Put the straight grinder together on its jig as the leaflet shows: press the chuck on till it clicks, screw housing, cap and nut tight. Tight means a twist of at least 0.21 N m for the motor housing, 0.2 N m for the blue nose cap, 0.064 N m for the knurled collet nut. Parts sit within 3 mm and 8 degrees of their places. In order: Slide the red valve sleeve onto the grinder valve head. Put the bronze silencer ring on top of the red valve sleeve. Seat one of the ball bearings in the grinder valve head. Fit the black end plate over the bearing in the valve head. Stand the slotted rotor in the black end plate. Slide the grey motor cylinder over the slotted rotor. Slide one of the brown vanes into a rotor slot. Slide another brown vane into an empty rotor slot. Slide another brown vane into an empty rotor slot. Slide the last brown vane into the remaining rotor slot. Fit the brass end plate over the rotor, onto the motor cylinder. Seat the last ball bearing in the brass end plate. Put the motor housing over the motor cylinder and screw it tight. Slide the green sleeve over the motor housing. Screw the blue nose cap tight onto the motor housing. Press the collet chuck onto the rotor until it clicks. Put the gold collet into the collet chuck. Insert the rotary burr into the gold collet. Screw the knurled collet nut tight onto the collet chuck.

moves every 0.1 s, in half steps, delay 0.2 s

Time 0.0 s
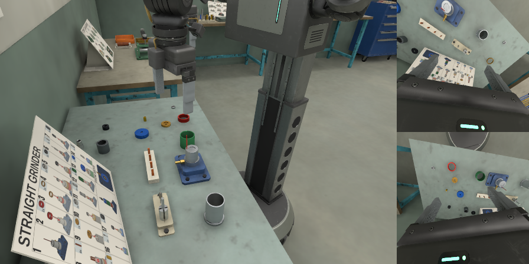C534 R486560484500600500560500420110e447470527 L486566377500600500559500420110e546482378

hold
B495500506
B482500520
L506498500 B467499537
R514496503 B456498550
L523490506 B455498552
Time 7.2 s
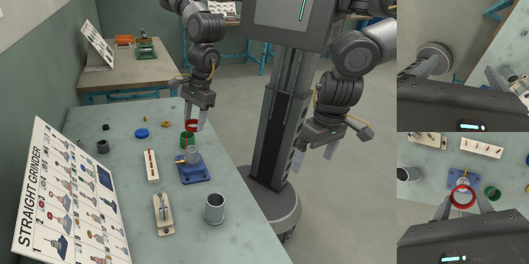C534 R497610417486599490439499579055e484519476 L577611376500600501411500455110e628509370

R498506502
hold
hold
hold
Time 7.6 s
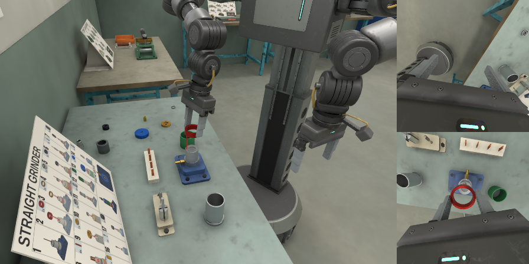C534 R497613417486599490440500580055e484521475 L576610376500600500411500455110e628509370

hold
R494514502
R492528505
R494546504
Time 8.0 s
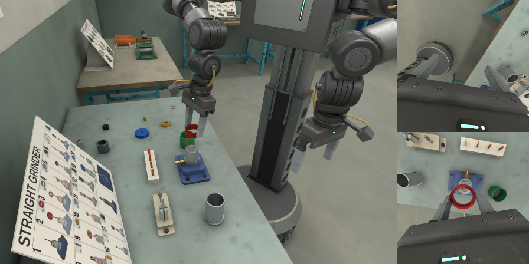C534 R497613417486599490440500580055e484521475 L577610376500600501411500455110e628509370

R498556502
R500556500
R500548500
R500528500
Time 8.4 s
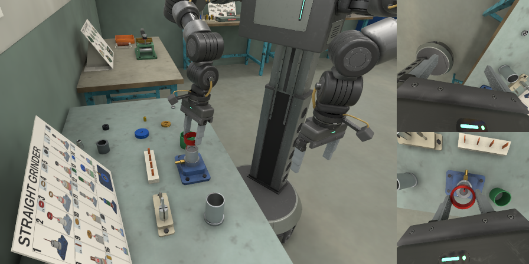C534 R496624417486599490440500580055e486528475 L577610376500600501411500455110e628509370

hold
hold
hold
hold
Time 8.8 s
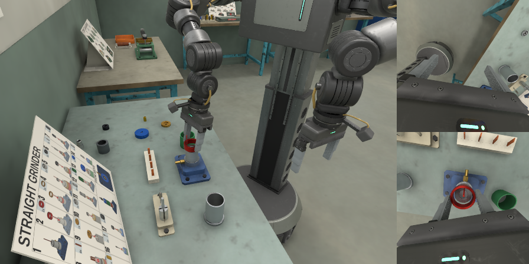C534 R496627417486599490440500580055e486531475 L577610376500600501411500455110e628509370

R500500500
R500504500
R500506502
R500508502
R500508500
R500508500
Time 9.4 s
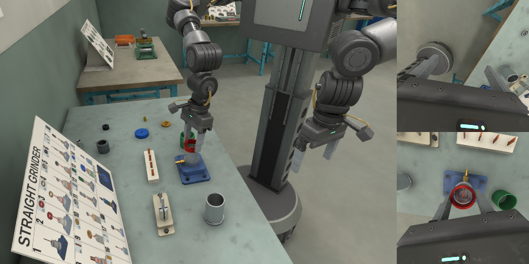C534 R496629418486599490440500580055e486532475 L577610376500600501411500455110e628509370

R500508500
R500510500
R500510500
R500510502
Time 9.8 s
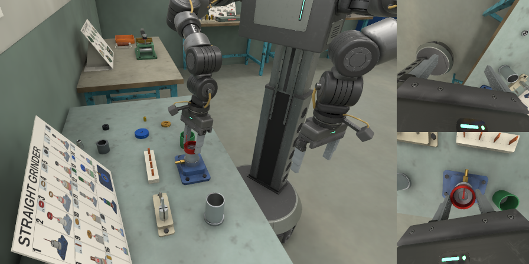C534 R496631417486599490440500580055e487533475 L577610376500600501411500455110e628509370

R500512502
R500512500
R500512500
R500512500
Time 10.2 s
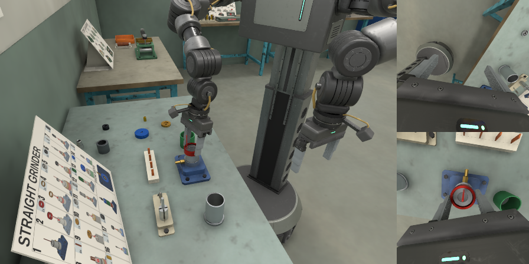C534 R496633417486599490440500580055e488535475 L577610376500600501411500455110e628509370

R500512500
R500510500
R500510502
R500512502
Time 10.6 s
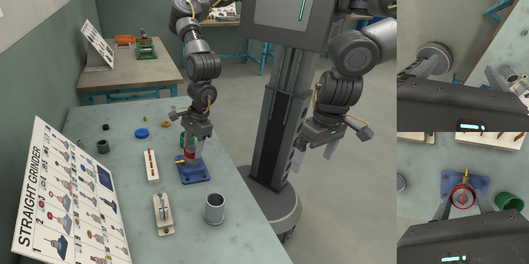C534 R496635417486599490440500580055e489537475 L577610376500600501411500455110e628509370

R500512500
R500512500
R500510500
R500510500
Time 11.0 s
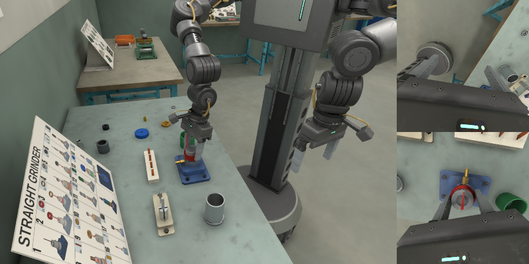C534 R496638417486599490440500580055e489538475 L577610376500600501411500455110e628509370

R500506500
hold
hold
R500500500500500500510
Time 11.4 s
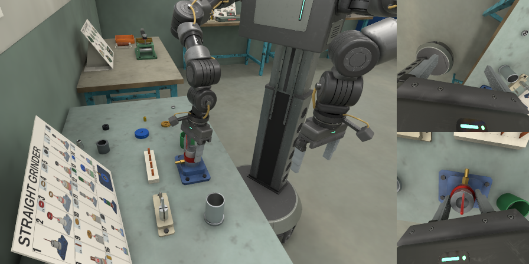C534 R496639417486599490440500580055e490539475 L577610376500600501411500455110e628509370

hold
hold
hold
hold
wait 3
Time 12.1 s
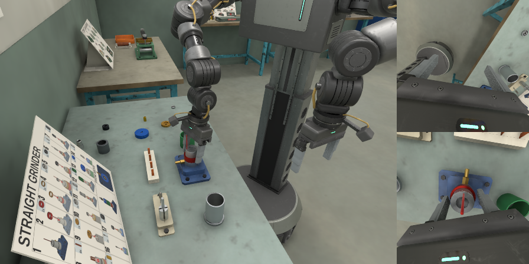C534 R496639417486599490440500580065e490539475 L577610376500600501411500455110e628509370

R500486502
R500460502
R500428500
R500408500
R500398502
R500394504
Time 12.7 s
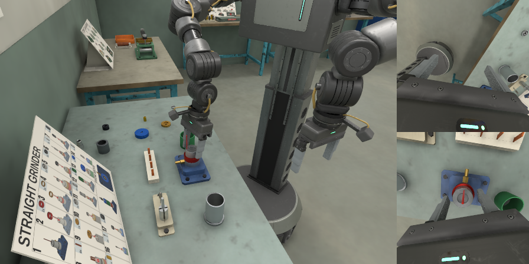C534 R496630417486598489440500580065e486531475 L577610376500600501411500455110e628509370

R490410529
R477438568504500498500e437444545 Le498500500
R464468605506500494500e421448567 Le502500500
R460488624505500492500e414462583
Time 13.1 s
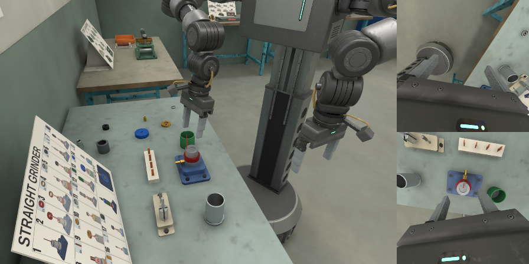C534 R495610421486598490440500580065e478519480 L577611376500600501411500455110e628509370

R458498632505500492500e415480593
R458502632506500494500
R460502630507500493500
R460504632507500493500
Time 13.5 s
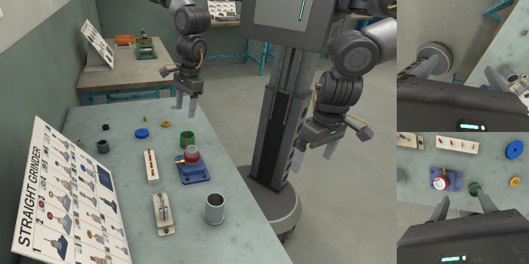C534 R487607445490599492440500580065e461513498 L576610376500600501411500455110e628508370

R460502630507500491500
R458502630505500492500
R458500630506500494500
R460500626506500494500e468492623
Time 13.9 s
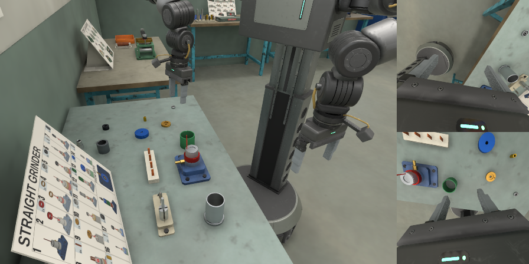C534 R479608471495600496440500580065e449513521 L577610376500600501411500455110e628509370

R470506603506500494500
R481518568
R489520535
R495514514
